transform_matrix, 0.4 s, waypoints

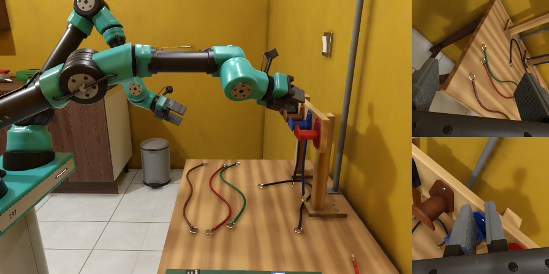R 984 -71 326, 85 41 -32, 52 -65 56, 14. L 595 301 169, 89 -2 -45, 30 -72 63, 94. Camera 816 -945 514, -9 94 -33, 100 9 -1
right matrix: -0.024 0.522 0.852 0.984 0.641 -0.647 0.414 -0.071 0.767 0.556 -0.319 0.326; gripper: 0.014
left matrix: 0.336 0.297 0.894 0.595 0.693 -0.721 -0.020 0.301 0.638 0.626 -0.448 0.169; gripper: 0.094

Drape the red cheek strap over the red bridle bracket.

right matrix: 0.123 0.485 0.866 0.910 0.433 -0.811 0.393 -0.064 0.893 0.327 -0.310 0.322
left matrix: 0.335 0.297 0.894 0.595 0.693 -0.721 -0.020 0.301 0.638 0.626 -0.448 0.169
